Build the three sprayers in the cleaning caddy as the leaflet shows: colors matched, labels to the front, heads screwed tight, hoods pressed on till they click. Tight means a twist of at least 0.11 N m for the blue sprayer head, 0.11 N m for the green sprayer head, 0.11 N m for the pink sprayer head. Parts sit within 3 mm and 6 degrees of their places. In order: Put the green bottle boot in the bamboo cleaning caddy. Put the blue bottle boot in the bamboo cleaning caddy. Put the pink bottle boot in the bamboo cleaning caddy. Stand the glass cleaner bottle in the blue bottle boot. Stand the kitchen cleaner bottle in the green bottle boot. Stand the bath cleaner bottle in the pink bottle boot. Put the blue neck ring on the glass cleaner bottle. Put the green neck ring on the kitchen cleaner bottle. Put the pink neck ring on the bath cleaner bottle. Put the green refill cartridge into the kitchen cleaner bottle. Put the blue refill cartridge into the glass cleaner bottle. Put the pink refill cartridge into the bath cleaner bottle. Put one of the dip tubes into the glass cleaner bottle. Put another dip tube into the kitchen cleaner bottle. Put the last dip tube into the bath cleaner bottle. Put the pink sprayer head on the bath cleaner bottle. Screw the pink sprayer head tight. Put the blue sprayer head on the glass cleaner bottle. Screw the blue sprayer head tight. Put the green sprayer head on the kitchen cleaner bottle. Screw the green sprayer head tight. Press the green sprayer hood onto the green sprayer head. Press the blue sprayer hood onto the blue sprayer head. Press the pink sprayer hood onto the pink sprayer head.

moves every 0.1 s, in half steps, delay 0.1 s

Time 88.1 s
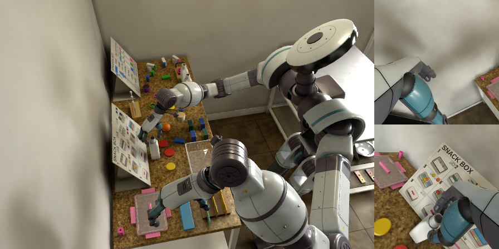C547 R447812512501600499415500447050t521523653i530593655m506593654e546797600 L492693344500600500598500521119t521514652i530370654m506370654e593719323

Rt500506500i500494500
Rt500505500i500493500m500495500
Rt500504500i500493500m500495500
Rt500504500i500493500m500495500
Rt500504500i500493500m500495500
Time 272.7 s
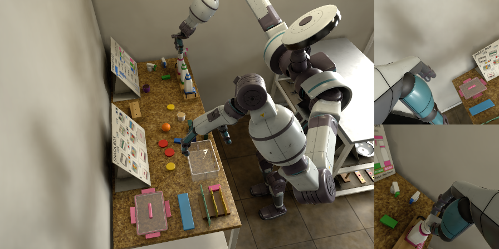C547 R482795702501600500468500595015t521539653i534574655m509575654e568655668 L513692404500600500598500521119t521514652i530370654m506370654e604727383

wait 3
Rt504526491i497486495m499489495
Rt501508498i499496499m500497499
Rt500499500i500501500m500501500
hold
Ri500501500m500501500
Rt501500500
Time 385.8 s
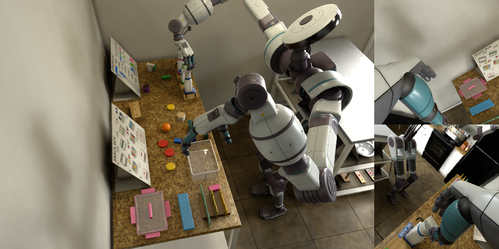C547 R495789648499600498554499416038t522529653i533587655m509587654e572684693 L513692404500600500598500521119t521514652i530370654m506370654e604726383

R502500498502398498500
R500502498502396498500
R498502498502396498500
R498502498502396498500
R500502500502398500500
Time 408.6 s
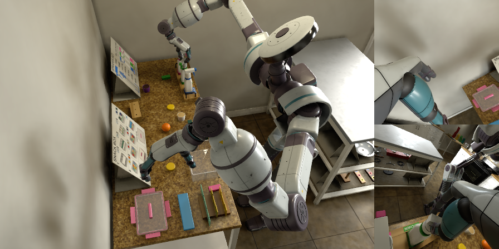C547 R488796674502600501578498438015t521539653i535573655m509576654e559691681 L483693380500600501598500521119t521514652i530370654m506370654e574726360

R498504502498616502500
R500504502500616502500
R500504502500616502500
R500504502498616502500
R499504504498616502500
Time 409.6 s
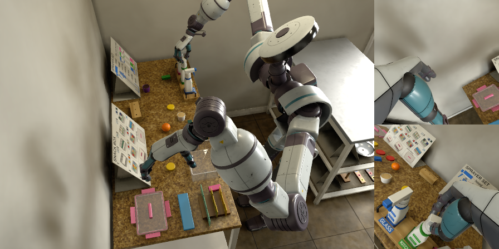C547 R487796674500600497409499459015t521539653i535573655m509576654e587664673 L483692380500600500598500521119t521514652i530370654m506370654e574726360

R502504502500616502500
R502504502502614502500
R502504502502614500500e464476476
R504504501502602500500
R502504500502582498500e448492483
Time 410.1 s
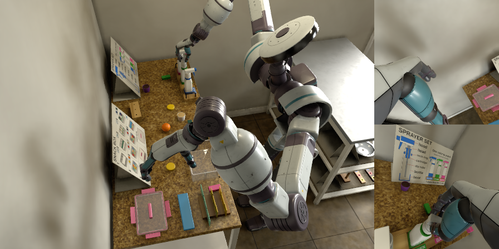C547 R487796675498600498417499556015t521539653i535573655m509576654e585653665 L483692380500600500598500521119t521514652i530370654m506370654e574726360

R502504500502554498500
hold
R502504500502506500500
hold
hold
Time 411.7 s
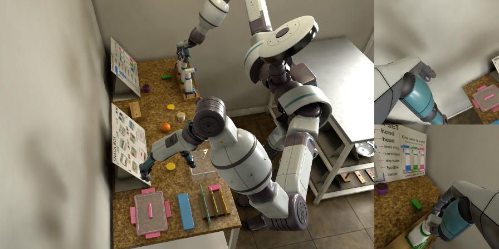C547 R488796675498600500439499579019t521536653i536574655m509577654e578652662 L483692380500600500598500521119t521514652i530370654m506370654e574726360

Ri500501500m500501500
Rt500496500i499505500m500505500
Rt501493500i500512499m500510500
Rt501491500i499512499m500510500
Rt500495500m500506500
Rt500499500i499502500m500501500
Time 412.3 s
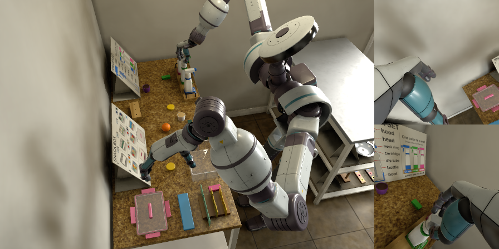C547 R488796675498600500439499579036t521530653i535585654m509587654e578652663 L483692380500600500598500521119t521514652i530370654m506370654e574726360

hold
R500488500500496500500
R500466500500488500500
R500456500500464500500e543472483
R500466500500430500500
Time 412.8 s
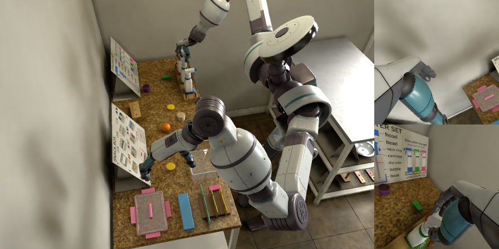C547 R487792675498600500434499575038t521529653i534587654m509588654e579650661 L483692380500600500598500521119t521514652i530370654m506370654e574726360

R502484502500402500500
R501496504498390500500
R499502504498386498500
R500504502498384498500
R500504500498384500500
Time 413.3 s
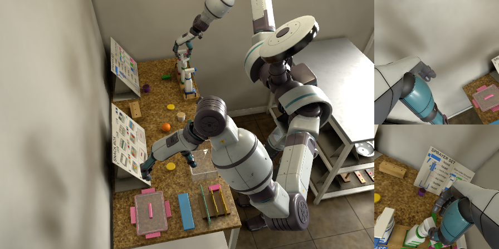C547 R487788675499600499400499495038t521529653i534587654m509588654e588649662 L483692380500600500598500521119t521514652i530370654m506370654e574726360

R500502500498386500500e467556541
R502502502498386498500
R502502502498386498500
R500504502498386498500
R498504500501386496500
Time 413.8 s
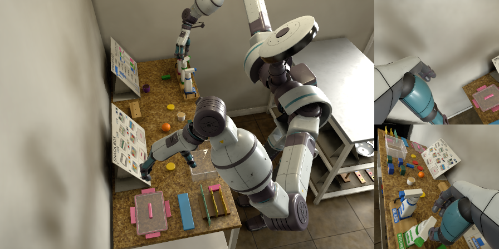C547 R487788675499600499452498412038t521529653i534587654m509588654e580662671 L483692380500600500598500521119t521514652i530370654m506370654e574726360

R498504500501384496500
R498502498501384496500
R500502500501386496500
R500502500500386498500
R500502498500386498500e442516486
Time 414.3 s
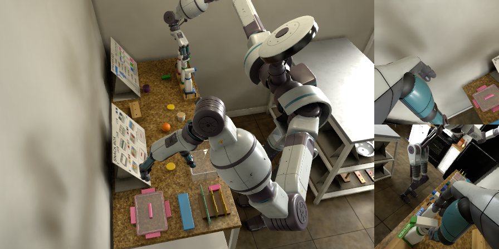C547 R487788675500600499550499414038t521529653i534587654m509588654e564676675 L483692380500600500598500521119t521514652i530370654m506370654e574726360

R500502498502386498500
R498500498502386498500
R500500498502386498500
R500500498502384500500
R500502498502384500500
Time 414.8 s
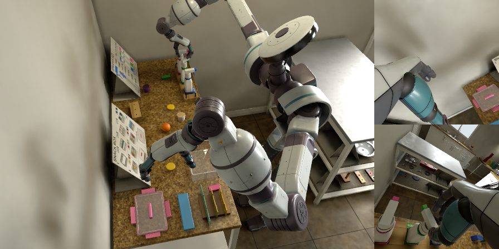C547 R488789675500600499600500498038t521529653i534587654m509588654e554677672 L483693380500600500598500521119t521514652i530370654m506370654e574726360

R500502498502384500500
R500500500502386500500e535456488
R500500500502386500500
R502500498502386500500
R502500498500384502500
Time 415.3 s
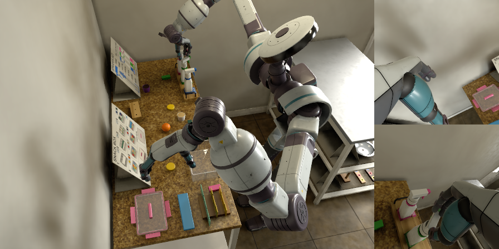C547 R487789675501600499554500584038t521529653i534587654m509588654e561667669 L483693380500600501598500521119t521514652i530370654m506370654e574726360

R502500498500384502500
R502500498500384502500e590460495
R500500498500386502500
R501508496500398502500
R503522496500420502500
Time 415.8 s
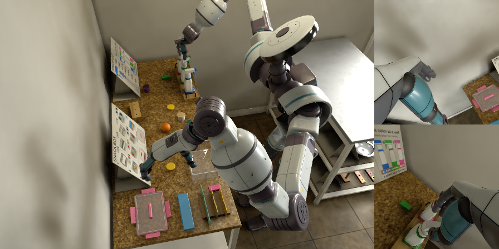C547 R487788675501600500456501590038t521529653i534587654m509588654e582657668 L483692380500600501598500521119t521514652i530370654m506370654e574726360

R502534498498448502500
R500542500498474502500
R498536500
hold
hold
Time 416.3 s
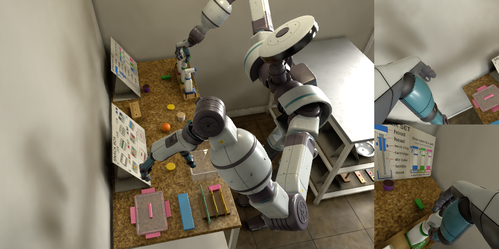C547 R487796675501600500430501571038t521529653i534587654m509588654e588661671 L483692380500600500598500521119t521514652i530370654m506370654e574726360

hold
R502500498
Rt500503500i499497500m500497500
Rt500504500i499496500m500495500
Ri500496500
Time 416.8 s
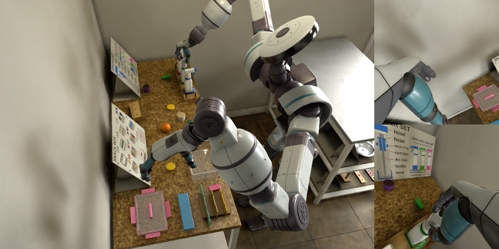C547 R488796674500600500430501572036t522530653i534586654m509586654e588661672 L483692380500600500598500521119t521514652i530370654m506370654e574726360

Rt500503500i500496500m500495500
Rt500503500i500496500m500495500
Ri500496500m500495500
Rt500503500i500496500m500495500
Rt500503500i500496500m500495500
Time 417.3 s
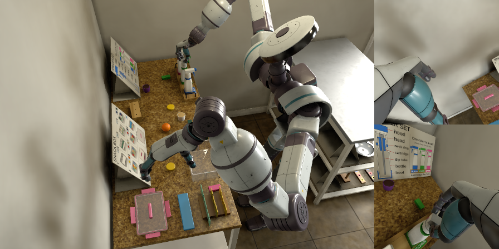C547 R487796674500600500430501572024t522534653i534579654m509578654e588661672 L483692380500600500598500521119t521514652i530370654m506370654e574726360

Rt500503500i500495500m500495500
Rt500499500i500495500m499500500
R500500498500512500500i500498500m500501500
R502498498500536500500t501513497i499495498m499494497
R503500496500564500500t503528491i498490495m499487494
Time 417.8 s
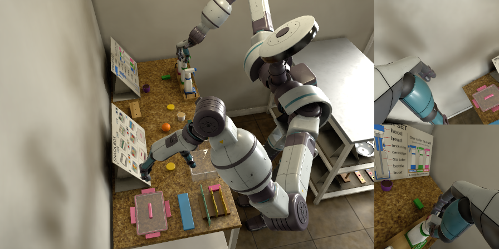C547 R488796674500600499435501576021t522534653i534574655m509576655e588661672 L483692380500600500598500521119t521514652i530370654m506370654e574726360

R500500498500590500500t504537486i497485494m499482492
R498500498500608500500m499482492
R498500500500614498500e422558517
R500502498500614498500
R500502498498614498500i498484494
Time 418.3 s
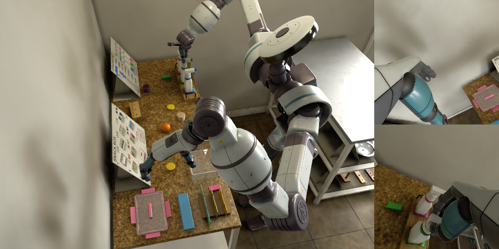C547 R488796674499600499515501599016t522538652i533574654m509576654e575671676 L483692380500600500598500521119t521514652i530370654m506370654e574726360

R498500498498614498500
R500500498498614498500
R500502498498612498500
R498502500498612500500
R498502500498614500500
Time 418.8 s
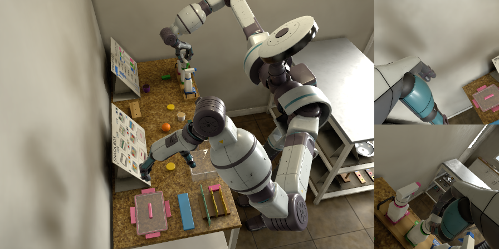C547 R489796674500600499592501540016t522538652i533574654m509575654e562688680 L483692380500600500598500521119t521514652i530370654m506370654e574726360

R500500500498614500500
R500500500498614500500
R500500500500614500500
R498500502500614502500
R498500502500614502500
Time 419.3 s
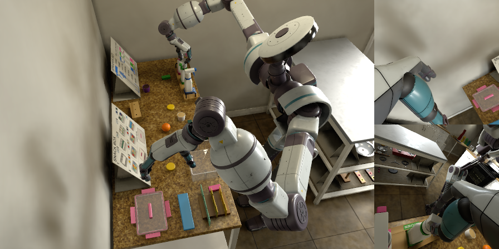C547 R489797674500600500582500443016t522538652i533574654m509575654e563696683 L483692380500600500598500521119t521514652i530370654m506370654e574726360

R498500502498614502500
R498500502498614502500
R500500502500616502500
R500500502500616502500
R500500502499614504500
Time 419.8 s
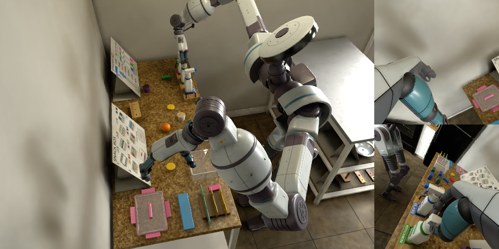C547 R488797673501600500495500400016t522538652i533574654m509575654e574684682 L483692380500600501598500521119t521514652i530370654m506370654e574726360

R499500504499614504500
R501500504499604504500
R501500504500584502500
R502500502502556502500
R502500502502528502500
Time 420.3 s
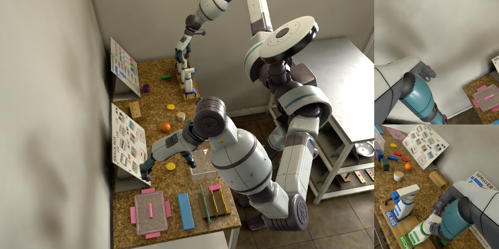C547 R488797674501600499421500439016t522538652i533574654m509575654e587668675 L483692380500600500598500521119t521514652i530370654m506370654e574726360

hold
hold
hold
Rt503530489i498486495m499483492
Rt501514496i499494498m499492497
Rt499500500i500501500m499500500
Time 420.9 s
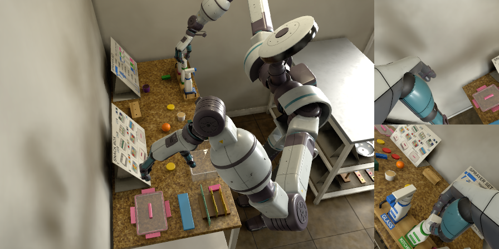C547 R488797674500600500417500445016t522538653i533574654m510575654e589666674 L483692380500600500598500521119t521514652i530370654m506370654e574726360

Rt500499500m500501500
Ri500501500m500501500
Rt500500499
Rt500499500i500502500m500502500
Rt500495500i500506500m500507500
Rt500491500i500510500m500512499
Rt500493500i500509500m500509499
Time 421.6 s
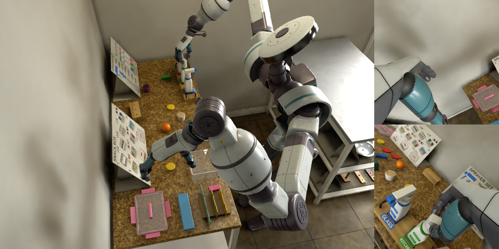C547 R488797674500600500417500445024t522534653i533578654m509579655e589665674 L483692380500600500598500521119t521514652i530370654m506370654e574726360

Rt500497500m500504500
hold
hold
R500482500500494500500
R498458500500486500500
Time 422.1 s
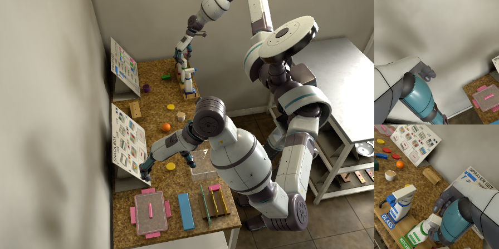C547 R488796674500600500417500445039t522528653i533587654m509587654e589665674 L483692380500600500598500521119t521514652i530370654m506370654e574726360

R498454500500456500500
R500470500500422500500
R500490502500398498500
R497500504498390498500
R495504503499388496500
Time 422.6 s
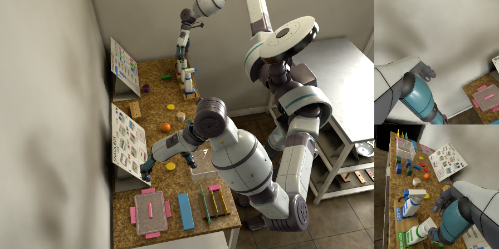C547 R488788674498600501462500408039t522528653i533587654m509587654e585669676 L483692380500600501598500521119t521514652i530370654m506370654e574726360

R498504502501386496500
R500502500500386498500
R500500498500388498500
R500502498503388496500
R500502500503388496500
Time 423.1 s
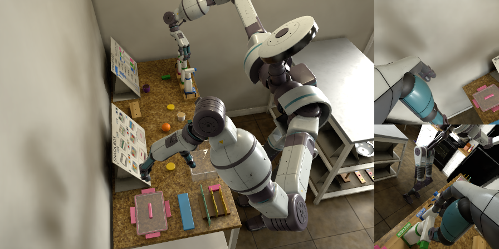C547 R488788674498600498558500418039t522528653i533587654m509587654e570686682 L483692380500600500598500521119t521514652i530370654m506370654e574726360

R498502500502386498500
R498502500502386498500
R500502498502388498500
R502500498502388498500
R500500498502386500500
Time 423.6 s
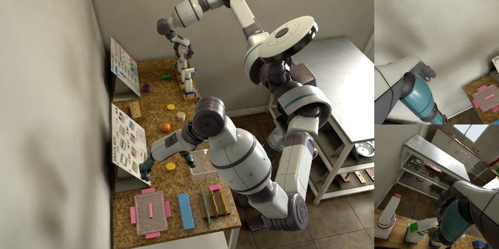C547 R488789674500600498600500505039t522528653i533587654m509587654e561690681 L483692380500600500598500521119t521514652i530370654m506370654e574726360

R500500500502386500500
R500500500502386500500
R500500500502388500500
R502500498502388502500
R502498498502386502500
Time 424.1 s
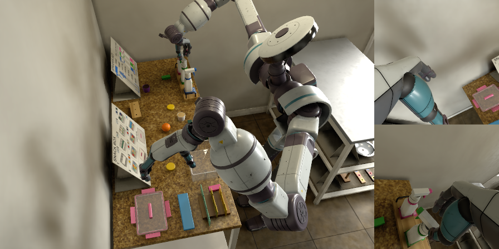C547 R487789674501600499549501587039t522528653i533587654m509587654e568680678 L483692380500600501598500521119t521514652i530370654m506370654e574726360

R502498498500386502500
R502500498500386502500
R502500500500386502500
R502500500500386502500
R502500500498392502500
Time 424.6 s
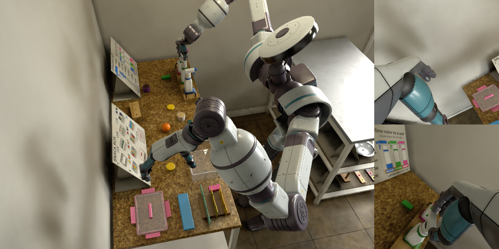C547 R487789674502600500452501588039t522528653i533587654m509587654e588666674 L483692380500600501598500521119t521514652i530370654m506370654e574726360

R504502499498400502500e547460475
R502500498497410504500
R500500500497426504500
R500500500496438501500
R500500502498444500500
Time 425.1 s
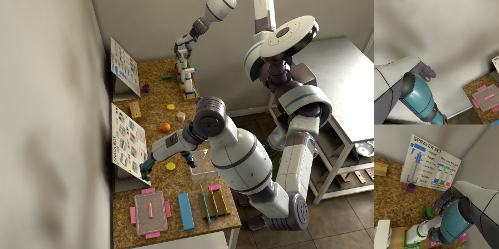C547 R488789674500600501404500527039t522528653i533587654m509587654e595654667 L483692380500600500598500521119t521514652i530370654m506370654e574726360

R498500500498440502500e412456444
R498502498498424502500e411478461
R502504500498412500500
R504516503498420498500
R504530503496436497500
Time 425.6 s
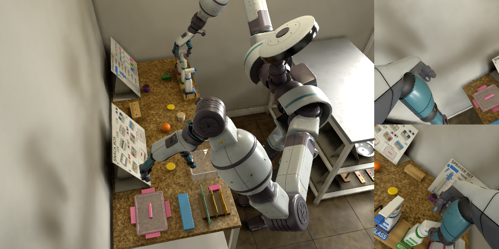C547 R487789674499600501407500464039t522528653i533587654m509587654e574645655 L483692380500600500598500521119t521514652i530370654m506370654e574726360

R502538500496460497500
R502538500498482498500
R502526498
R502510498
hold
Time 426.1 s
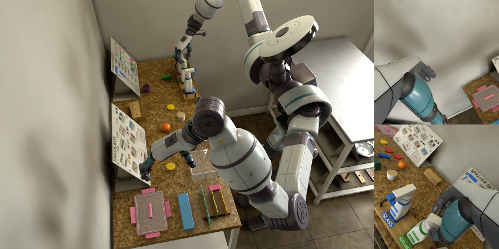C547 R488797674500600500418500442039t522528653i533587654m509587654e566652660 L483692380500600500598500521119t521514652i530370654m506370654e574726360

hold
Rm500499500
Rt500504500i500496500m500495500
hold
Ri500496500m500495500
Rt500503500i500496500m500495500
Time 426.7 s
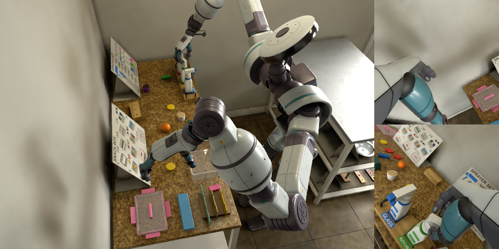C547 R488797674500600500418500442032t522531653i533584654m509583654e566652660 L483692380500600500598500521119t521514652i530370654m506370654e574726360

Ri500496500m500495500
Rt499503500i500496500m500495500
Rt499503500i500496500m500495500
Rt500503500i500496500m500495500
Rt500503500i500496500m500498500
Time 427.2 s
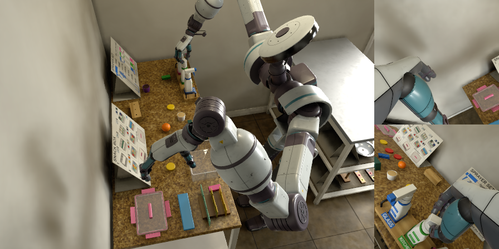C547 R488797674500600500418500442022t521535653i533578654m509576655e566652660 L483692380500600500598500521119t521514652i530370654m506370654e574726360

R500500500500502500500t500499500i500496500m500500499
R500502500500524500500i500496500
R500502500500548500500t501506499i500498499m500496498
R500500498500558502500t502521495i499494498m499490497
R500500498500556502500t504534488i498488495m499484493
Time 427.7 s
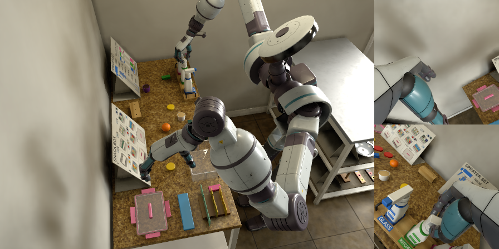C547 R488797674501600499410500456020t521534653i534573654m509576654e569651660 L483693380500600500598500521119t521514652i530370654m506370654e574726360

R500500500500554502500t504536486i497485494m498481492
R500500500500552500500t504535486i497483493
R502500500500552500500m499480491
R502500498500550500500m500481491e592554554
R502500498500550500500t503535486e577558550
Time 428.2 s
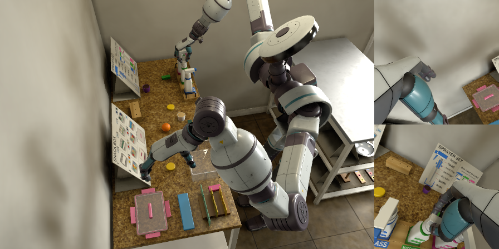C547 R487797674500600499400500503016t522538653i533574654m508574654e586655666 L483693380500600501598500521119t521514652i530370654m506370654e574726360

R500500498502550500500e545544532
R498498498502552500500
R496500497500560498500
R498500498500578498500
R498500498500594500500
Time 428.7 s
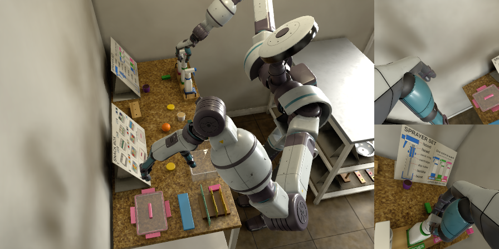C547 R487797674500600499412500548016t522538653i533573654m510574654e598667675 L483692380500600500598500521119t521514652i530370654m506370654e574726360

R500498500502606500500
R500500500502614498500
R498500498500618498500
R497502495500620498500
R498502498500622498500
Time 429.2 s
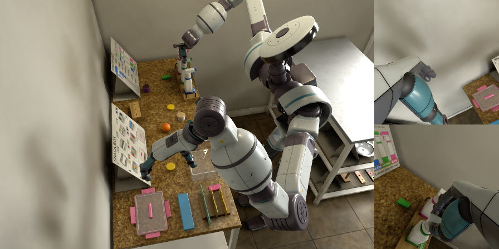C547 R488797675499600499488501599016t522538653i533573654m510574654e585682683 L483692380500600500598500521119t521514652i530370654m506370654e574726360

R500502498501622496500
R500502498499622496500
R500504498498622498500
R500504498500622498500i498485494m497482492
R500502498500618498500
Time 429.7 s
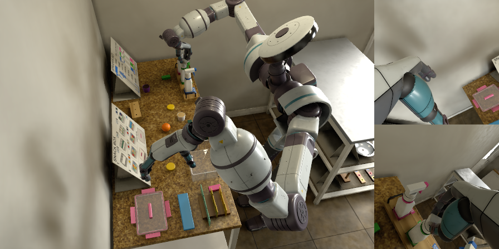C547 R488797674499600499582502557016t522538653i533573654m510574654e569711689 L483692380500600500598500521119t521514652i530370654m506370654e574726360

R500502500498594498500
R500500500498564498500
R500500500498546500500
R500500500500540500500
R500500500500540500500
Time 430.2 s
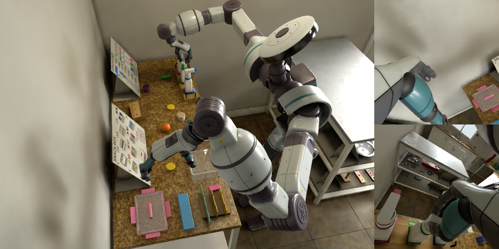C547 R488797674500600499599500486015t522538653i533573654m508574654e567721689 L483692380500600500598500521119t521514652i530370654m506370654e574726360

R500500500498540500500
R500500500498540500500
R500500500500540502500
R498500500500540502500
R500500502500540500500
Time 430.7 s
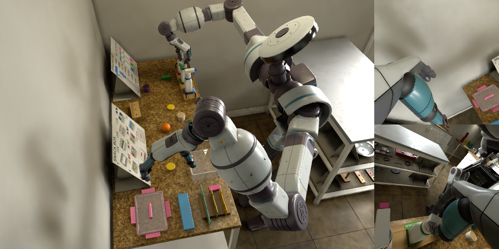C547 R488797674500600499588500452016t522538653i533573654m508574654e568716689 L483692380500600500598500521119t521514652i530370654m506370654e574726360

R500500502498540500500
R500500500498544502500
R500502500500568502500
R500500500500598502500t502535486
R500500500500618502500
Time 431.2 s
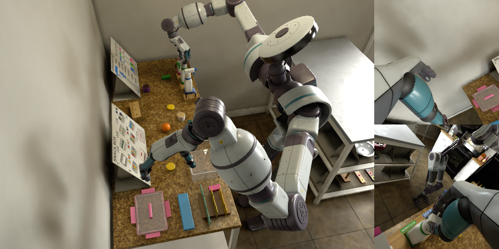C547 R488797674500600500559500419015t522538653i533573654m508574654e572707689 L483692380500600500598500521119t521514652i530370654m506370654e574726360

R500500502500622502500
R500500502498622502500
R502500502497622504500
R502502502499622504500
R502500502501620504500
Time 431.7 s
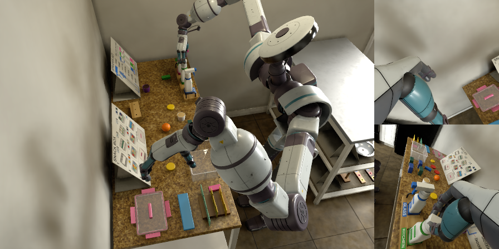C547 R487797674501600500458500409015t522538653i533573654m508574654e586683683 L483692380500600501598500521119t521514652i530370654m506370654e574726360

R502500500501602504500
R502500500499578504500
R502500500500544502500
hold
R500500500502502502500
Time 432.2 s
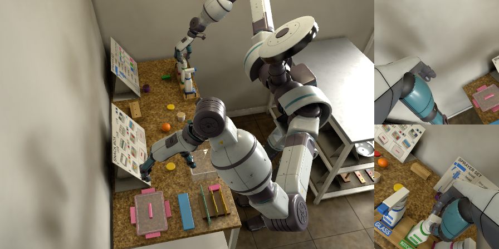C547 R487797674500600499406500466016t522538653i533573654m508574654e592665674 L483693380500600500598500521119t521514652i530370654m506370654e574726360

hold
R500500498500500500500
R500500498
hold
Rt501527490i498488496m500486494
